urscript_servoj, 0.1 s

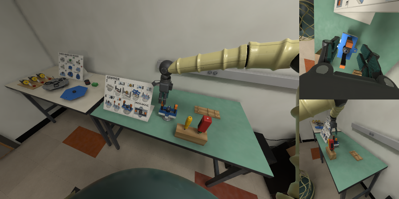R joints 118 19 63 103 114 70 -12, 680 67 187, 0 -1 -100, 100 -8 0, 62. Torso joints 602. Base. Camera 131 22 658, 72 20 -66, 26 -97 0
servoj([2.0677, 0.3259, 1.1055, 1.8015, 1.9861, 1.2168, -0.2045])
rq_move(113)
set_torso([0.602])
set_base([0.000, 0.000, 0.0000])

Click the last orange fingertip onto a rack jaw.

servoj([2.0899, 0.3320, 1.1242, 1.7925, 2.0126, 1.2461, -0.2179])
rq_move(49)
set_base([0.000, 0.000, 0.0001])
